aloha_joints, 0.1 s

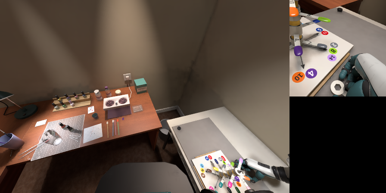R joints -18 64 45 127 -79 -86, 140 -576 790, -21 36 -91, 86 51 1, 20, tips 16 23 106, 17 71 108, 6 44 74, -10 41 66, -21 39 60. Torso joints 411. Base. Camera 74 -9 1516, 70 -1 -71, -2 -100 0
[-0.311, 1.121, 0.782, 2.225, -1.372, -1.508, 0.21, 0.016, 0.023, 0.106, 0.017, 0.071, 0.108, 0.006, 0.044, 0.074, -0.010, 0.041, 0.066, -0.021, 0.039, 0.060, 0.411, 0.000, 0.000, 0.000]

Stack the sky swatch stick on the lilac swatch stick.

[-0.287, 1.104, 0.765, 2.198, -1.379, -1.512, 0.14, 0.017, 0.027, 0.106, 0.018, 0.066, 0.108, 0.006, 0.044, 0.073, -0.010, 0.041, 0.065, -0.021, 0.039, 0.060, 0.411, 0.000, 0.000, 0.000]
